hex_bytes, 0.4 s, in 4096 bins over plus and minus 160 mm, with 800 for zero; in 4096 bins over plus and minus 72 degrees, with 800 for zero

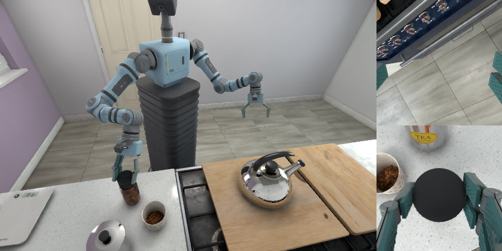R -233 564 403, -13 82 -56, -97 0 23, 59. L 412 573 838, 11 91 -40, -91 26 33, 120. Camera 728, 1 61 79, 100 -2 0

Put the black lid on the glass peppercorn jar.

7F88007FD8008008002B28008008008058057D1000
